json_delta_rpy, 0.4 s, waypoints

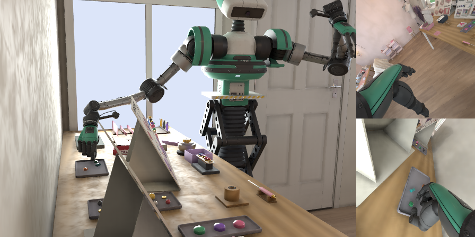R 267 -697 16, 0 0 -100, 100 -9 0, 9, tips 17 30 107, 18 64 108, 6 43 74, -10 40 66, -21 39 60. L 434 275 439, 0 0 -100, -100 0 0, 96, tips 15 12 123, 21 -106 124, 4 -106 125, -13 -107 122, -28 -104 102. Base. Camera 1620 -643 391, -97 21 -15, 21 98 1

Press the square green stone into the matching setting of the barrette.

{"right": {"position": {"x": 2.6, "y": 6.7, "z": -10.2}, "rotation": {"roll": -0.4, "pitch": 0.5, "yaw": 0.0}, "thumb": {"thumb_x": 0.0, "thumb_y": 0.1, "thumb_z": 0.0}, "index": {"index_x": -0.2, "index_y": -0.2, "index_z": -0.1}, "middle": {"middle_x": 0.0, "middle_y": 0.1, "middle_z": 0.3}, "ring": {"ring_x": 0.1, "ring_y": -0.1, "ring_z": -1.7}, "little": {"little_x": 0.2, "little_y": -0.1, "little_z": 0.0}}, "left": {"position": {"x": 0.0, "y": 0.3, "z": 0.2}, "rotation": {"roll": 0.0, "pitch": -0.1, "yaw": 0.0}}, "base": {"forward": -0.1, "left": -0.3, "turn_left": 0.1}}
